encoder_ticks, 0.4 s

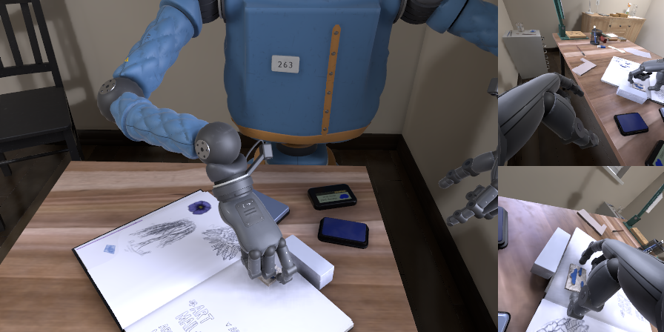R joints 68 30 -63 90 -130 62 -159, 629 -93 23, 1 1 -100, 83 56 1, 36, tips 17 10 113, 27 82 115, 6 44 75, -13 40 67. L joints 54 62 -44 110 82 -51 45, 554 221 113, -12 -63 -77, -99 9 9, 53, tips 17 1 124, 28 -93 125, 6 -44 75, -13 -40 66. Torso joints 243. Camera 1109 -91 570, -82 -4 -58, -4 100 -1
2825,2384,1326,3077,566,2757,236,36,17,10,113,27,82,115,6,44,75,-13,40,67,2663,2752,1542,3298,2975,1466,2564,53,17,1,124,28,-93,125,6,-44,75,-13,-40,66,243

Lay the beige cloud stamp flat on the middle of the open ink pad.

2818,2383,1322,3071,560,2747,235,20,17,23,108,26,70,109,6,44,75,-13,40,67,2662,2752,1542,3298,2975,1466,2564,52,17,1,124,28,-94,125,6,-44,74,-13,-40,66,243
